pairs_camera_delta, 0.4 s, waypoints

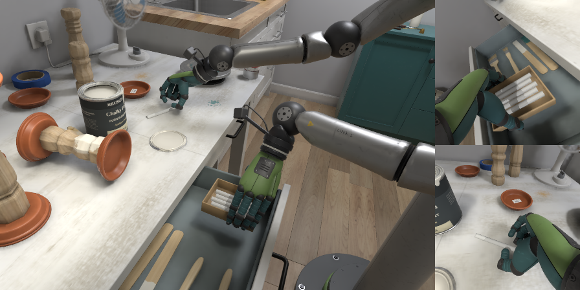R -152 -119 895, -42 88 21, -70 -46 55, 16, tips 17 25 106, 17 68 108, 6 44 74, -10 40 66, -22 39 59. L 53 137 660, -22 75 62, 42 -50 76, 86, tips 16 5 125, 21 -98 126, 4 -96 125, -13 -95 122, -28 -96 106. Camera 586, 8 -81 -58

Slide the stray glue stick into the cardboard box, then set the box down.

R: position x=+0 y=+0 z=+0 grip=+1 thumb thumb_x=+0 thumb_y=+0 thumb_z=+0 index index_x=+0 index_y=+0 index_z=+0 middle middle_x=+0 middle_y=+0 middle_z=+0 ring ring_x=+0 ring_y=+0 ring_z=+0 little little_x=+0 little_y=+0 little_z=+0 | L: position x=+7 y=-71 z=-52 rotation rx=+0.3 ry=+3.3 rz=+3.4 grip=-15 thumb thumb_x=-2 thumb_y=-18 thumb_z=+2 index index_x=+0 index_y=+8 index_z=+1 middle middle_x=+0 middle_y=+5 middle_z=+0 ring ring_x=+0 ring_y=+3 ring_z=+0 little little_x=+0 little_y=+1 little_z=+1
